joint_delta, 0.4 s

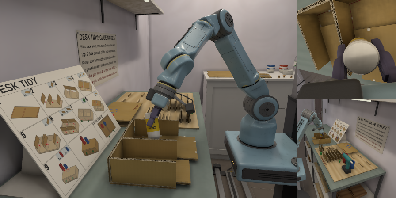R joints -10 29 47 100 -53 39 71, 488 397 972, 38 35 -85, 2 -93 -37, 37. Torso joints 405. Base. Camera 381 976 1205, 18 -95 -26, -98 -18 -3

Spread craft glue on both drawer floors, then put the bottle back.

R506468511528517497507496 B500500500
